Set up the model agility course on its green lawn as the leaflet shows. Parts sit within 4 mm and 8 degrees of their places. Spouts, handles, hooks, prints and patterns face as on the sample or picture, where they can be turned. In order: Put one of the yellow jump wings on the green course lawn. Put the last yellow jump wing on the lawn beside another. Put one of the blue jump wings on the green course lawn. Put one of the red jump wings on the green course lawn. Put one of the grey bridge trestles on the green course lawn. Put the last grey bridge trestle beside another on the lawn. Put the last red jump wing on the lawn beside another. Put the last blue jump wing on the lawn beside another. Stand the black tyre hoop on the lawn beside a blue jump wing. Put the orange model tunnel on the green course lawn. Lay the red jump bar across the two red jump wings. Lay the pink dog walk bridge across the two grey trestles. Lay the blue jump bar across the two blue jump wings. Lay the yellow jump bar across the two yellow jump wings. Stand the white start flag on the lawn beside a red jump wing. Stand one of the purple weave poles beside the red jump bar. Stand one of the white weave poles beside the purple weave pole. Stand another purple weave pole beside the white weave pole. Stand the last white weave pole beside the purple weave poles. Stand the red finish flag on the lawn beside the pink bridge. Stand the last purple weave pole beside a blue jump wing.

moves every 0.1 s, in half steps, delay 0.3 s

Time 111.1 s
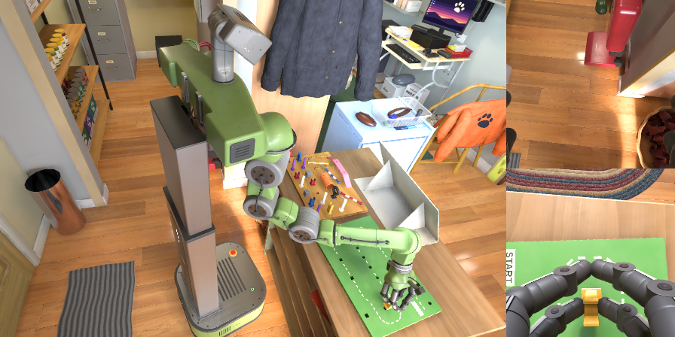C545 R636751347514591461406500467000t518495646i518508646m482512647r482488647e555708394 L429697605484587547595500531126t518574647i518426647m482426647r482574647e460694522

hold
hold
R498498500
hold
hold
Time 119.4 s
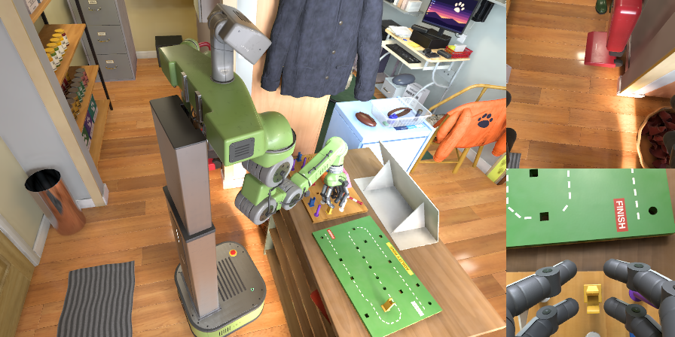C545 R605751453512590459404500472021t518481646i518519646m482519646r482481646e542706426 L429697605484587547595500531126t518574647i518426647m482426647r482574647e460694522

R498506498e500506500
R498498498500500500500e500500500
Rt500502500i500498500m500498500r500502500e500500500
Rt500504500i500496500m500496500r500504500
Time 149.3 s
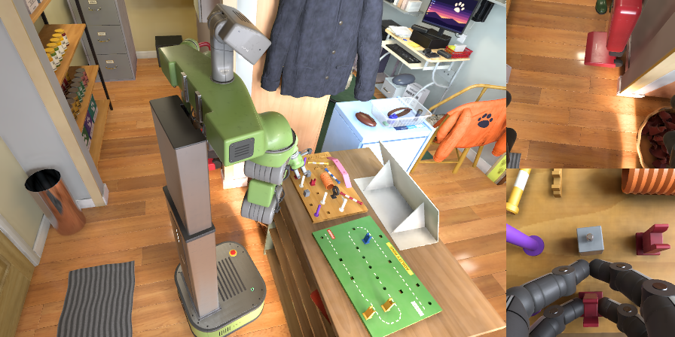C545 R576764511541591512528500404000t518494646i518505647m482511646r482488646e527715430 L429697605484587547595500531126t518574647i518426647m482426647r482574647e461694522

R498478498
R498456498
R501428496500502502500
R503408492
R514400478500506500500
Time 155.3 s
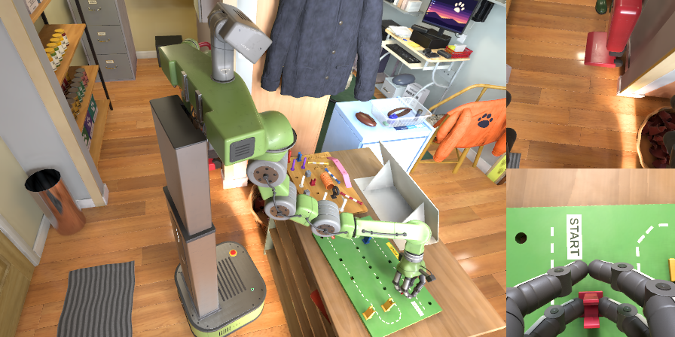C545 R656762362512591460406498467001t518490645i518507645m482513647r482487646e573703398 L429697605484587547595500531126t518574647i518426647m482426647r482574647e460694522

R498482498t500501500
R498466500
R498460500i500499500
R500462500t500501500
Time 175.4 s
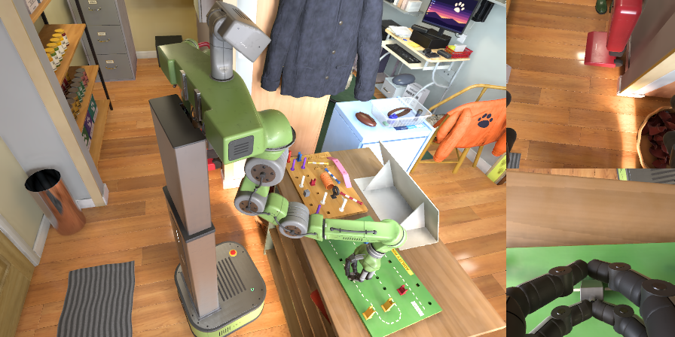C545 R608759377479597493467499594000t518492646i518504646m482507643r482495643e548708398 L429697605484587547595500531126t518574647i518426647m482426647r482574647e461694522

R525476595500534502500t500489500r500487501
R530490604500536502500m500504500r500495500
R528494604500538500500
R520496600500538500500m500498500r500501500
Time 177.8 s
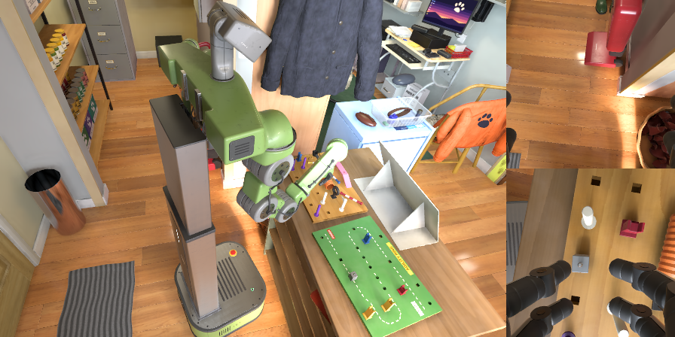C545 R584747481490597522590500543031t518477646i518523647m482524647r482476647e538719421 L429697605484587547595500531126t518574647i518426647m482426647r482574647e461693522

Re488472488
Re490470488
R501500496
R501504496e500516502
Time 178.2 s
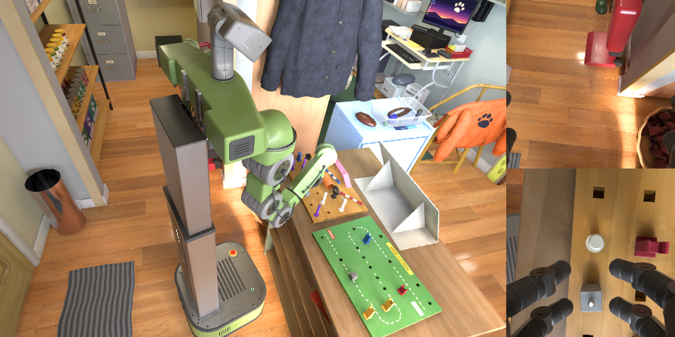C545 R579757485490597524593500536031t518477646i518523647m482524647r482476647e534725420 L429697605484587547595500531126t518574647i518426647m482426647r482574647e461693522

R501516492502496498500e497516495
R500526490
R499528494
R499526496
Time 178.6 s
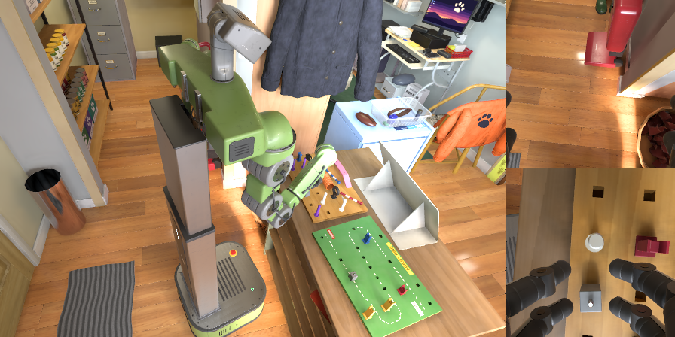C545 R579757485491597524593500536031t518477646i518523647m482524647r482476647e535726420 L429697605484587547595500531126t518574647i518426647m482426647r482574647e460694522

R498514498
hold
hold
Rt500504500i500495500m500495500r500504500
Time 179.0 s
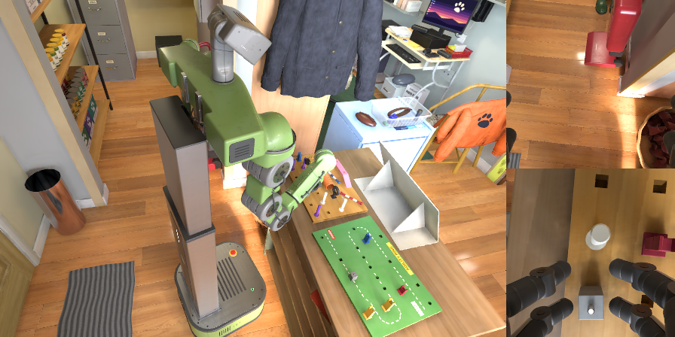C545 R579763484491596524593499538031t518477646i518523647m482524647r482476647e533728418 L429697605484587547595500531126t518574647i518426647m482426647r482574647e460694522

Ri500494500r500505500
Rt500504500i500494500m500495500r500505500
Rt500504500i500494499m500495500r500505500
Rt500504500m500495500r500505500
Rt500501500i500496499m500497499r500503499
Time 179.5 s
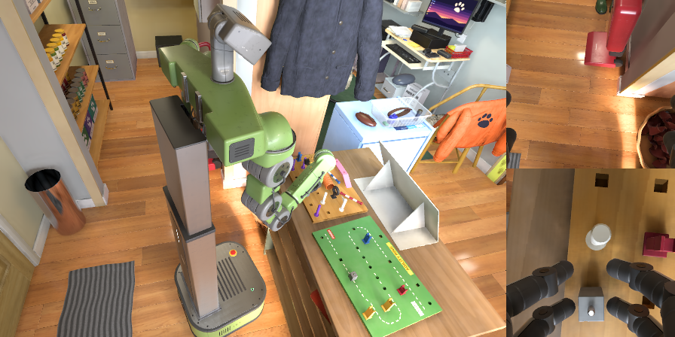C545 R579763484491597525593499538024t518480646i518520647m482521647r482479647e533728418 L429697605484587547595500531126t518574647i518426647m482426647r482574647e460694522

Rt500507496i500487494m500486494r500514494
Rt500515493i500477489m500475488r500525488
Rt500518491i500474486m500470484r500530484
Rt500512494i500483490m500470484
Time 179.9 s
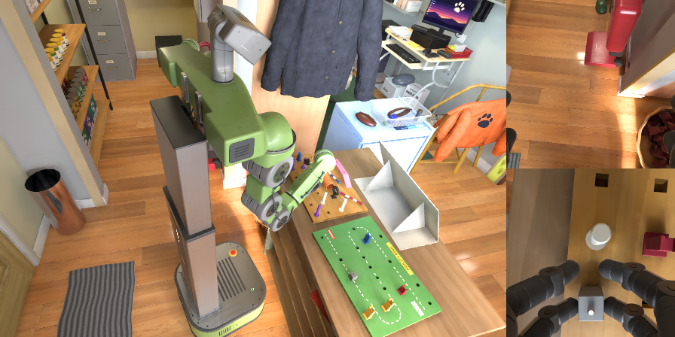C545 R579763484491597524593499538015t518484646i518514646m482518647r482482647e533728418 L429697605484587547595500531126t518574647i518426647m482426647r482574647e460694522

Rt500505498i500493497m500479491r500520491
Rt500497501i500503501m500489496r500511496
Rt500492502i500511504m500497499r500503499
Rt500493502
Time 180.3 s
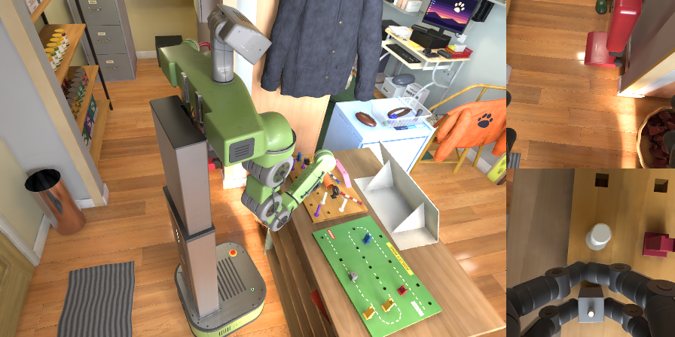C545 R579763484491597525593499538000t518491643i518502641m482516646r482484646e533728418 L429697605484587547595500531126t518574647i518426647m482426647r482574647e460694522

Rt500501500i500499500m500488496r500512496
Rt500514494i500482490m500474488r500525488
Rt500523488i500469481m500463478r500537479
Rt500517491i500476485m500464479r500536479
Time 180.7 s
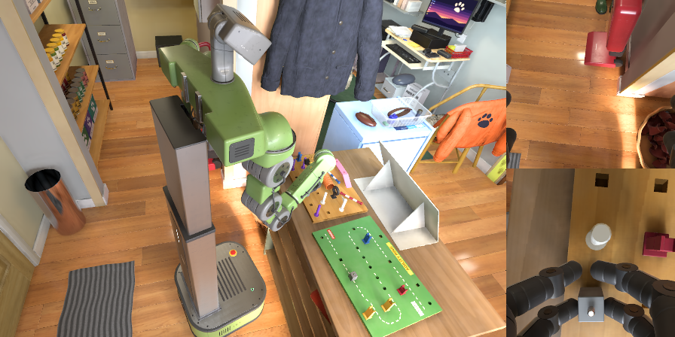C545 R579763484491597525593499538009t518485645i518510644m482517646r482483646e533728418 L429697605484587547595500531126t518574647i518426647m482426647r482574647e460694522

Rt500510495i500485492m500470485r500530485
Rt500504498i500495498m500479491r500521491
Rt500497501i500504502m500488496r500511496
Rt500491503i500512505m500497500r500503500
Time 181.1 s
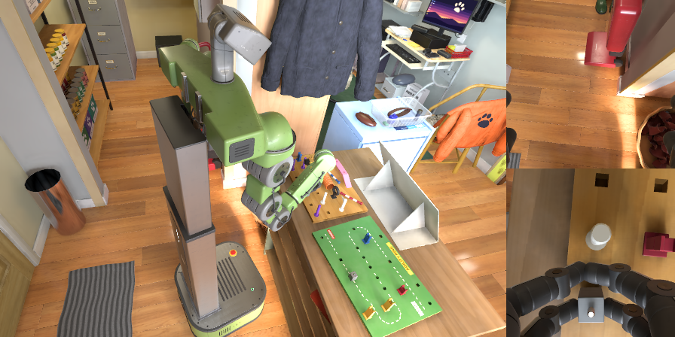C545 R579763484491596525593499538000t518491643i518501640m482516646r482484645e533728418 L429697605484587547595500531126t518574647i518426647m482426647r482574647e460694522

Rm500497499r500503499
Rt500501499i500499499m500487495r500513495
Rt500515493i500480489m500473487r500527487
Rt500523488i500469480m500463478r500537478
Rt500517491i500477485m500463478
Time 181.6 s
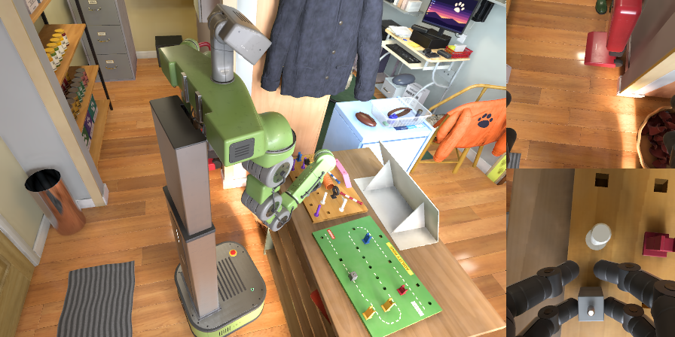C545 R579763484491597525593499538012t518483645i518511645m482517647r482483646e533728418 L429697605484587547595500531126t518574647i518426647m482426647r482574647e460694522

Rt500511495i500486492m500469484r500530484
Rt500504498i500495497m500478490r500522490
Rt500497501i500504502m500487495r500512496
Rt500490503i500513505m500497499r500502499
Rr500503499
Rt500502499i500498499m500486494r500514494
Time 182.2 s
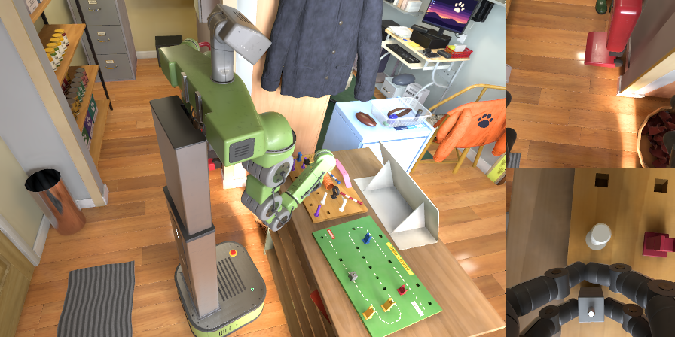C545 R579763484491597525593499538000t518491642i518502640m482516646r482484646e533728418 L429697605484587547595500531126t518574647i518426647m482426647r482574647e460694522

Rt500517493i500478488m500472486r500529486
Rt500523488i500469480m500463478r500537478
Rt500516491i500478486r500536479
Rt500510495i500486492m500469484r500530484
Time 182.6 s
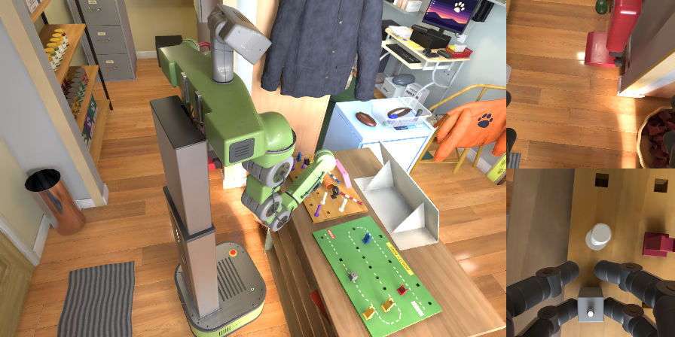C545 R579763484491597525593499538006t518486643i518508643m482516646r482483646e533728418 L429697605484587547595500531126t518574647i518426647m482426647r482574647e460694522

Rt500503498i500495498m500478490r500522490
Rt500496502i500504503m500487496r500512496
Rt500490504i500513506m500497500r500503500
Rm500497499
Rt500502499i500498499m500485494r500514495
Rt500517492i500478487m500471485r500529485
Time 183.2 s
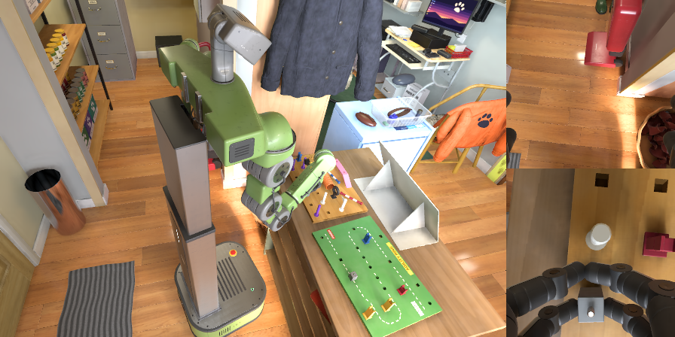C545 R579763484491597525593499538000t518488643i518504641m482516646r482483646e533728418 L429697605484587547595500531126t518574647i518426647m482426647r482574647e460694522

Rt500524488i500469480m500463478r500537478
Rt500516491i500478485
Rt500510495i500486492m500469484r500531484
Rt500503498i500495498m500478490r500522490
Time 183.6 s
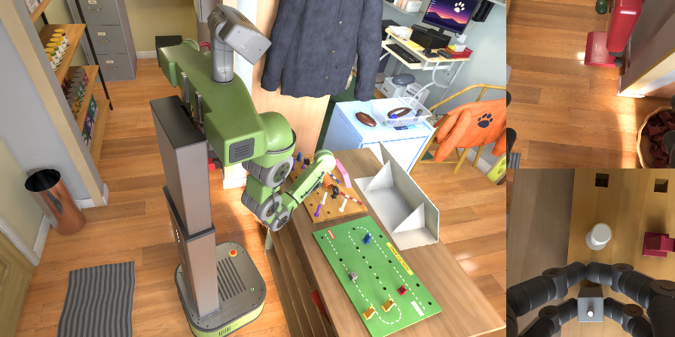C545 R579763484491597525593499538000t518491642i518502640m482516646r482484646e533728418 L429697605484587547595500531126t518574647i518426647m482426647r482574647e460694522

Rt500496501i500504502m500488495r500513495
Rt500490503i500513505m500497499r500503499
Rt500491503
Rt500502500i500498500m500486495r500514495
Rt500517493i500479489m500471486r500529486
Rt500524488i500469481m500463478r500537478
